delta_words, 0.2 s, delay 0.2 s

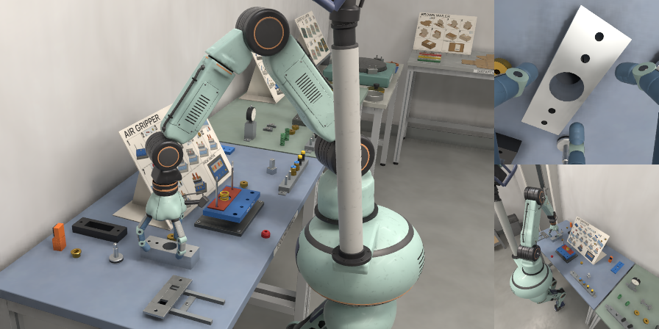R -173 721 1112, 0 100 0, -34 0 -94, 83, tips 0 -50 147, 43 25 146, -43 25 146. Base. Camera 768, 1 41 91, 100 -3 0

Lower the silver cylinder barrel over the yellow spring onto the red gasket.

R down 17t500500500i500500500m500500500 B500500500
